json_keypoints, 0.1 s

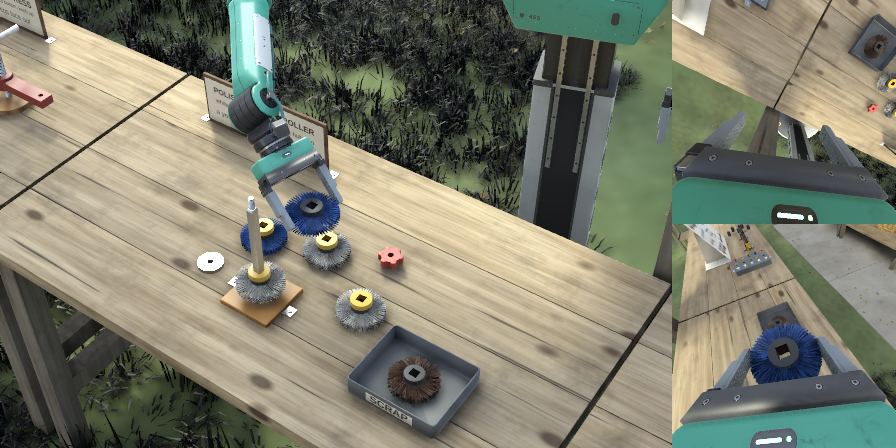R 605 -364 291, 43 66 -62, 84 -54 0, 96. L 475 249 486, 0 0 -100, 0 -100 0, 110. Camera 1862 149 1518, -69 -26 -68, -32 95 -3
{"right": {"points": [553.5, -443.1, 365.6, 555.8, -332.7, 290.8, 653.4, -395.7, 291.0]}, "left": {"points": [475.2, 249.2, 606.1, 474.9, 184.3, 486.0, 474.9, 314.3, 486.1]}}

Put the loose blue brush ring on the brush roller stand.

{"right": {"points": [545.2, -493.6, 387.5, 551.7, -386.0, 312.8, 640.9, -443.6, 312.9]}, "left": {"points": [475.0, 249.2, 606.1, 474.9, 184.2, 486.1, 474.8, 314.2, 486.1]}}
